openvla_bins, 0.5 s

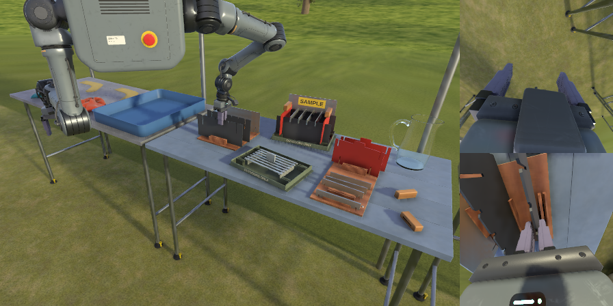R -42 -167 1517, -5 86 51, -56 39 -73, 14. L -791 -101 1336, 0 88 48, 98 -10 18, 94. Base. Camera 1592, 0 -88 -48

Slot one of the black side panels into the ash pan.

120 126 133 122 131 121 38 128 128 128 128 128 128 255 128 128 128
